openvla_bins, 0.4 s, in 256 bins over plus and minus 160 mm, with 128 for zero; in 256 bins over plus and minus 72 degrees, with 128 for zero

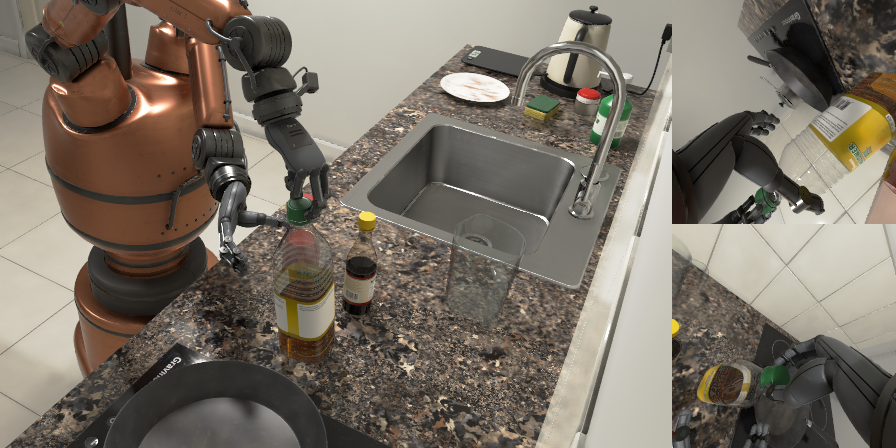R -44 -29 902, -9 81 58, 62 50 -61, 28, tips 13 19 104, 20 57 105, 5 61 106, -9 37 46. L -98 34 982, 83 48 -28, 53 -54 66, 81, tips 13 20 98, 18 -99 98, 3 -99 100, -11 -100 97. Camera 780, 7 -81 -58

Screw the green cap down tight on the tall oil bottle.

133 129 127 131 125 133 36 130 141 121 127 121 125 128 120 124 128 128 128 108 80 111 128 128 128 255 128 128 128 128 128 128 128 128 128 128 128 128
